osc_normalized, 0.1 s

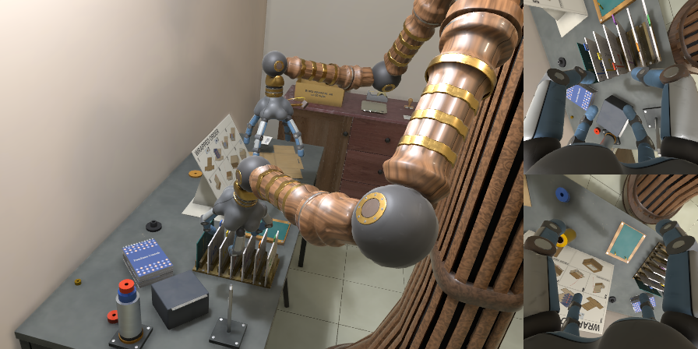R 519 -289 285, -8 3 -100, 31 95 1, 195, tips 0 -110 179, 109 0 179, 0 109 179, -109 0 179. L 527 138 208, 28 -41 -87, -91 -40 -10, 94, tips 0 62 179, 51 0 179, 0 -52 179, -51 0 179. Base. Camera 263 1052 878, 19 -87 -46, -97 -25 7

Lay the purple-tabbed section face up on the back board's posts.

[-0.017, 0.049, -0.004, -0.003, 0.004, -0.036, -1.00, 0.000, 0.000, 0.000, 0.000, 0.000, 0.000, 0.000, 0.000, 0.000, 0.000, 0.000, 0.000, -0.025, 0.023, -0.018, -0.028, -0.059, -0.145, 0.27, 0.000, -0.033, 0.000, -0.024, 0.000, 0.000, 0.000, 0.024, 0.000, 0.024, 0.000, 0.000, 0.000, 0.000, 0.000]
